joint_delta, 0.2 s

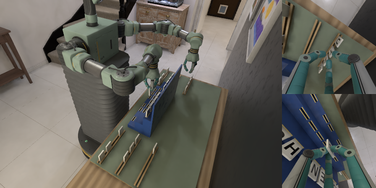R joints 91 13 -88 108 -129 113 119, 423 13 171, 5 0 -100, -50 87 -3, 2, tips 0 -8 145, 11 6 147, -6 2 145. L joints 85 53 -86 77 -127 104 51, 567 405 131, 6 -1 -100, 51 86 2, 20, tips 0 18 147, 16 -9 147, -15 -9 146. Torso joints 369. Base. Camera 704 -700 804, -33 67 -67, 88 48 4

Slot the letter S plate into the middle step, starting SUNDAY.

R496399495392495490497498t500511494i482488488m515495491 L472466501371515454426501t500500500i500500500m500500500 B500500500
